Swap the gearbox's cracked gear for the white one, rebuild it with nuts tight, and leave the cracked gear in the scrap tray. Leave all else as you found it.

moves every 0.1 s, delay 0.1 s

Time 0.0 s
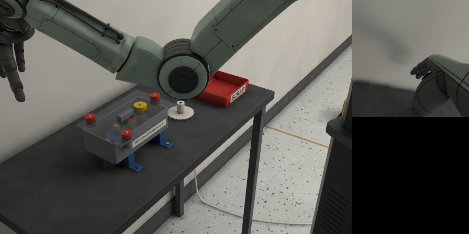C532 R404613476500600500451500587115t519487648i527625649m505626650r484626645e500594452

hold
Rm500498500
Ri497500500m500477498r500488501
Ri495500500m501448482r500451492
Ri493500499m502436455r502430465
Rm502454450r503441438
Rm502481465r503473445
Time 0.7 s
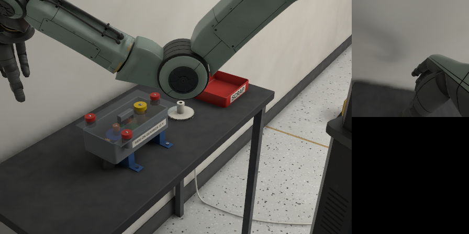C532 R404613476500600500451500587086t519487647i521622649m506562618r484562623e500594452

Rr501495471
Rm500499492r500500491
Ri500501500
R504502502500498500500t500503501i500497500m500500496r500500499
R510505506500496500500t500507501i500493500
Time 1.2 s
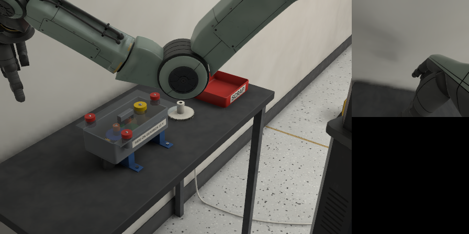C532 R404613476500600500450500586080t520488648i520620650m508552590r487548580e500595452

R519510511500493500500t500510501i500491500
R528514516500490500500t500511500i500491500
R535518519500487500500t500510500i500490500
R538520521500486500500t500510500i500490500
R538521521500485500500t500510500i500489500
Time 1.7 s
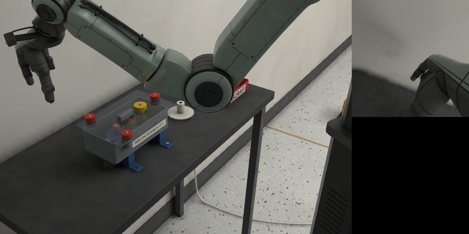C532 R418621483500600500435500576058t520502649i520606650m508553590r487548580e513604456

R538521521500485500500t500511500i500489500
R537520520499486500500t500511500i500489500
R534518518499487500500t500510500i500489500
R527514515500490500500t500510500i500495500
R518510511500493499500t500510500i500495500
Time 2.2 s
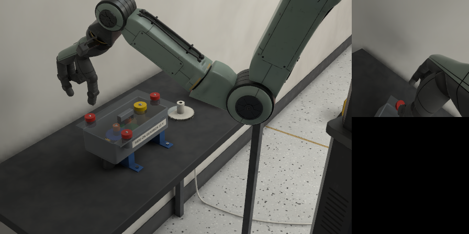C532 R438631494499600500417500556033t520518649i520588650m508553590r487548580e537615460

R509506506500496499500t500505499i500493499m500500499
R503502502t501522495i503473493m500500497r500501497
Rt500499500i500499500m500500501r500501500
Rt500499501i500503501m500500501r500500501
Rt499492502i498514503m500500502
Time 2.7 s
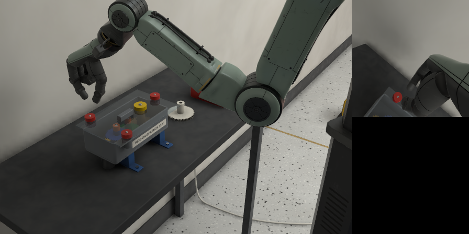C532 R442633496500600500414500551013t520532647i521575648m508552589r486549579e542616461

R499505499
R498513499
R498519499
R498522499
R499522499
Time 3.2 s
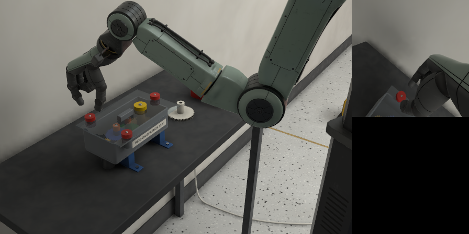C532 R441641496500600500414500551022t519528648i520585650m508552590r486548580e544617460

R499518499
R505511502
R515505505
R513501501
R503500492
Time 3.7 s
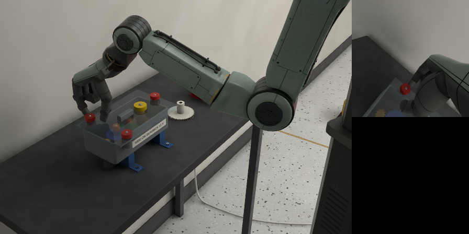C532 R444647497500600500414500551022t519528648i520585650m508552590r486548580e548618459

R495500484500499500500
R493500478i500496500
R501500478i501493499
R513500483i501492499
R520500494500500500500i501493499
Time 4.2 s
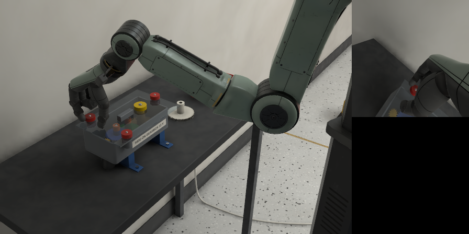C532 R445646487500600500414500551023t519527648i520586650m508552590r486548580e552619456

R520500508i500494499
R514500518i499499500
R508500522
R499500520i499504501
R488500516i499504501
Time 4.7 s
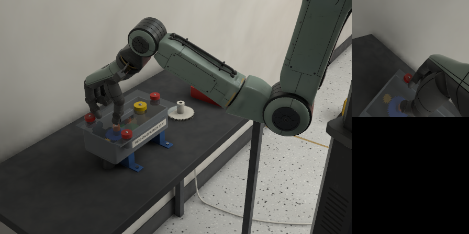C532 R451646494500600500414500551020t519527649i520581650m508552590r486548580e556619456

R482500505
R481500492i499503500
R485500482i500502500
R490500476
R501500477i501495499
